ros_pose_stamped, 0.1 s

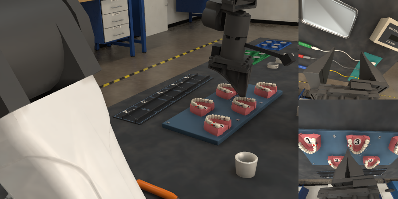R 269 -409 43, 12 1 -99, -7 100 0, 0. L 398 297 101, -9 0 -100, 2 100 0, 75. Camera 39 422 380, 48 -79 -38, -86 -50 -5
right_pose: {position: {x: 0.2691, y: -0.4089, z: 0.0425}, orientation: {x: -0.033, y: 0.998, z: 0.001, w: 0.061}}
right_gripper: {position: 0.0000}
left_pose: {position: {x: 0.3976, y: 0.2969, z: 0.1011}, orientation: {x: -0.011, y: -0.999, z: 0.001, w: 0.043}}
left_gripper: {position: 0.0750}

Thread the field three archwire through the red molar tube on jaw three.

right_pose: {position: {x: 0.2686, y: -0.4087, z: 0.0424}, orientation: {x: -0.034, y: 0.998, z: 0.002, w: 0.061}}
left_pose: {position: {x: 0.3976, y: 0.2968, z: 0.1011}, orientation: {x: -0.011, y: -0.999, z: 0.001, w: 0.043}}
